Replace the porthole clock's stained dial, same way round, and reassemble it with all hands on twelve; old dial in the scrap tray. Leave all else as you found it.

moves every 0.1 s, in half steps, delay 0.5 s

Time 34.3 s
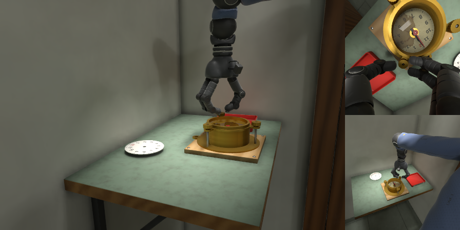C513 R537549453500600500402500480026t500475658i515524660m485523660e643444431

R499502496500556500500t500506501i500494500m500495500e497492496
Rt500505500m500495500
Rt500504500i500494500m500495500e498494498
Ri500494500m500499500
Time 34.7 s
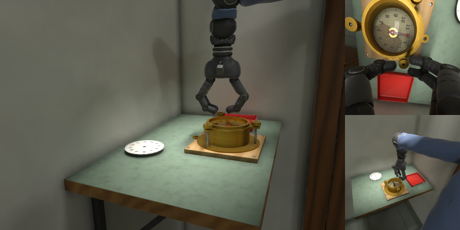C513 R536549453500600500413500550026t500475658i515524660m485523660e643446432

Rt500499500i500499500
Rt500502497i500496497m500496497
R500500498500496500500t500506495i500493495m500492496
R500498498500464500500t500510494i500490494m500490495
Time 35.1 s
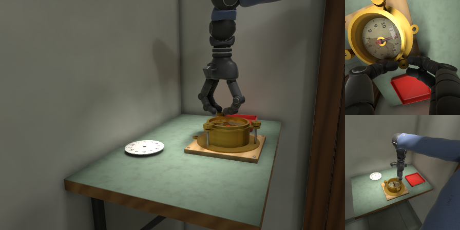C513 R536550453500600500434500576015t500481659i515518661m485519661e642444431

R501498496500426500500t500509495i500491495e497484492
R501498496502404500500t500510495
R501498496502398500500
R500498498500396500500e492478487
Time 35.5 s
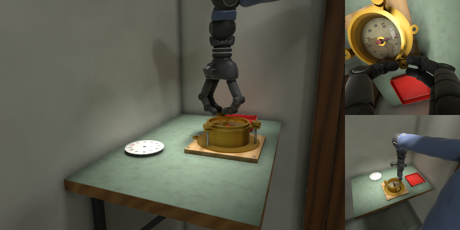C513 R536550453500600500432500573015t500481658i515517660m485518660e642443431

R500498498500398498500
R499498496500396498500e488474484
R499498496500398500500m500490496
R499498496500396500500e492474485
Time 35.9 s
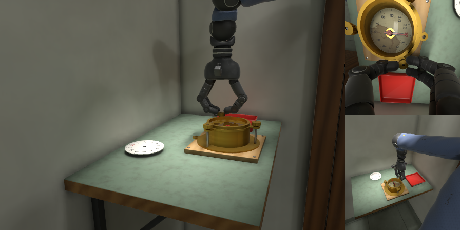C513 R537550454500600500403500524014t500481658i515517660m485519660e642439428

R499498496500396500500
R499498496500396500500e486472482
R499500496500398500500
R499500496500396500500e484472482
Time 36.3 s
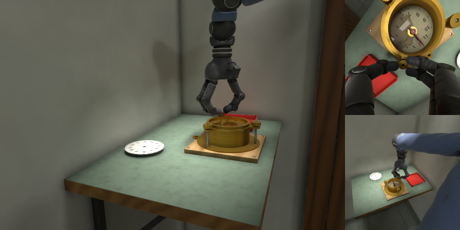C513 R537550454500600500416500445014t500481658i515517660m485518660e640433425

R499500496500398500500
R499500496500396500500
R499500494500396500500e481474477
R499500494500396500500
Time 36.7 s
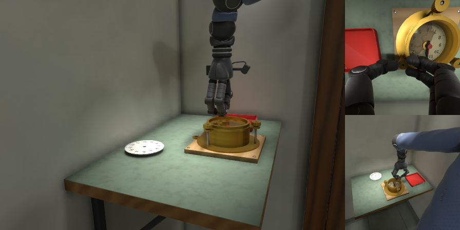C513 R536550454500600500467500406014t500480658i515516660m485518660e637427421

R497500494500396500500
R497500494500396500500e475472475
R497498494502398500500
R497498494502396500500
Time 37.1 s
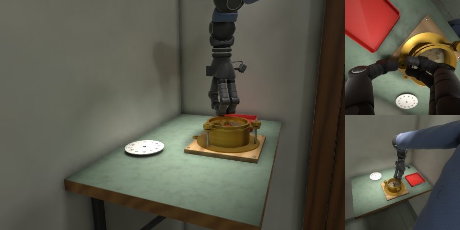C513 R536550454500600500538500408014t500480658i515516660m485518660e634421416

R499496492500398500500e471472472
R499496494500396498500
R499496492500396500500
R499494492500398500500
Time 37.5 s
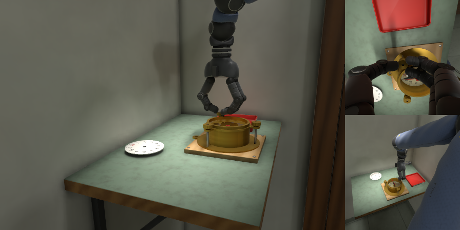C513 R536550454500600500591500458014t500480658i515516660m485518660e630414410

R499492492500398500500e470474468
R499492492500398500500e466474465
R499492492500402500500e477482475
R499490494500432500500e495496493
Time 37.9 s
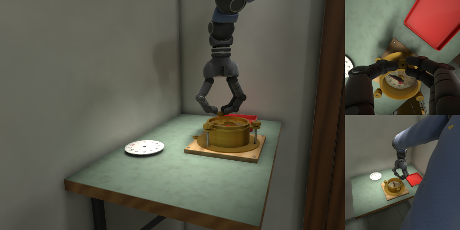C513 R536550454500600500596500529014t500481658i515517660m485518661e624408404

R499486496e509504507
R501484496500494502500e516508514
R499482496e516508514
R498486498t500508495i500491496m500490494e509508511
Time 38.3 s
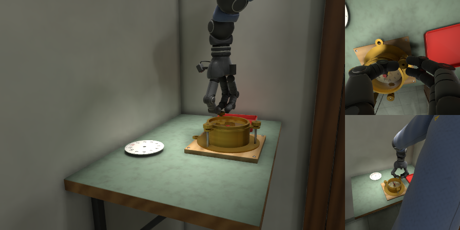C513 R536549454500600500552500585014t500481658i515517660m485518661e618402397

Rt500505497i500493498m500492495e501508508
hold
hold
Rt500507496i500495497
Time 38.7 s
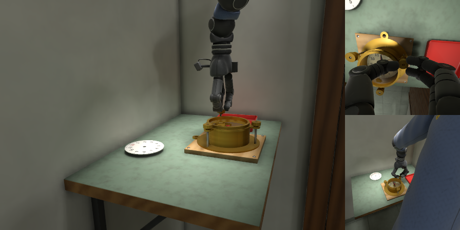C513 R536546453500600500541500591014t500481658i515517660m485518661e621402398

hold
hold
R479492509500528498500e507536539
R461486523500560498500e511568570
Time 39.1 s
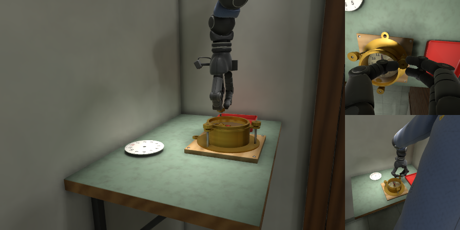C513 R536546453500600500541500591014t500480659i515516661m485518660e622403398

R452490532500586500500e499574572
R454494530502598500500t500508495i500494497m500492496
R454494526502606498500t500510494i500493496m500491495
R457498523500606498500
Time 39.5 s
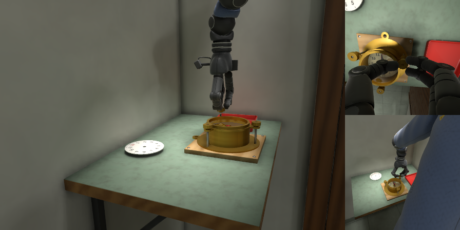C513 R535545454500600500547500588014t500480659i515516661m485518660e622405401

R461502523500606500500
R465506524502606500500
R465510522502606500500
R465516518502604500500e472556533
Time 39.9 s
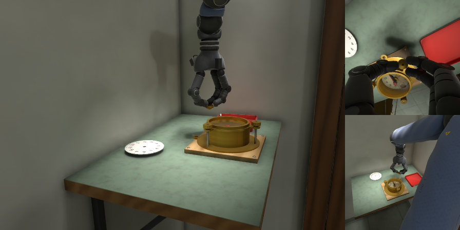C513 R525544461500600500592500539014t500480659i515516661m485518660e621417412

R474522513500596500500e478554529
R481526510502592500500e483550526
R487534504502592500500e489546525
R494538501502596500500e494550528
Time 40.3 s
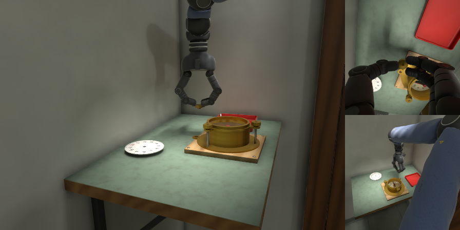C513 R518546466500600500593500463014t500480659i515516661m485518660e616428420

R498544500500600500500e502560533
R500548498500600500500e504566535
R498548498500592500500e499552526
R498544498500578500500e494530513
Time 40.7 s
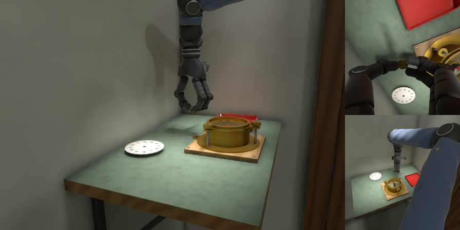C513 R513552469500600500549500413014t500480659i515516661m485518660e613438425

R498536498502554500500e493522509
R500522498502526500500e497520508
R498512498e497516506
hold
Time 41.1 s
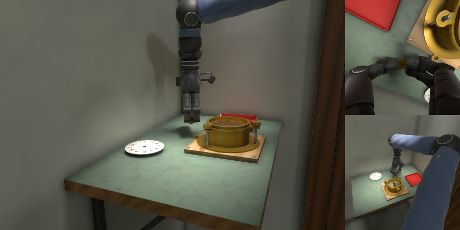C513 R513562469500600500480500402014t500480659i515516661m485518660e614449431

R498498498500500500500
hold
hold
hold
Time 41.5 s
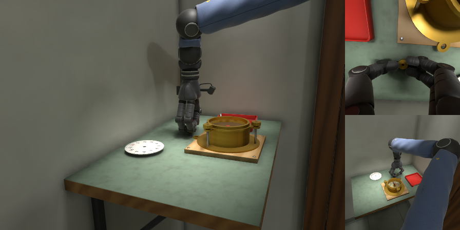C513 R513568469500600500457500410014t500480659i515516661m485518660e614451432

Rt500508495i500494497m500493496
Rt500503498i500498499m500497499
Rt500499500i500501500m500501500
Rt500498500i500502500m500502500
R500494498t500496500i500504500m500504500
R500488498t500496500i500506500m500504500
R499478496
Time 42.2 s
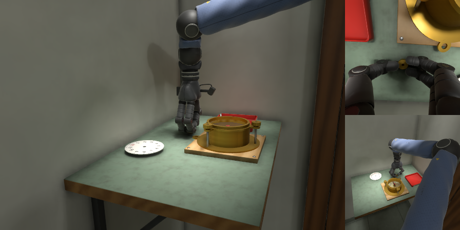C513 R513568469500600500456500410014t500480658i515516661m485518660e613452432

R499474496
R498482498
hold
Ri500500499
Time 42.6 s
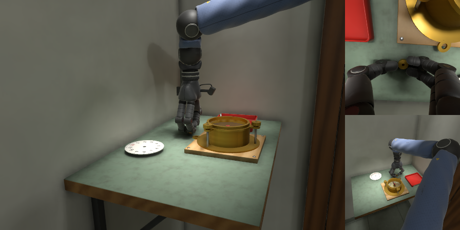C513 R513567469500600500457500410021t500477658i515520661m485521660e614451432

R500498498
hold
hold
R500496498
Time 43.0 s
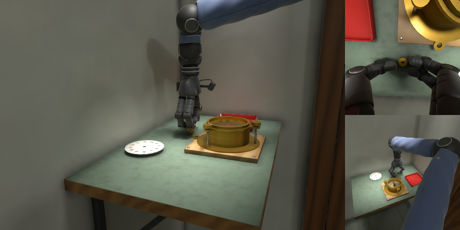C513 R513564469500600500457500410024t500476658i515523661m485522660e614450431

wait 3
R507470489500508500500t500499500i500501500m500501499
R519444478500520500500e520458484
R535424462500544500500m500501500e539442479
R547422445500566500500e558454485
R558440439500580500500e575482499
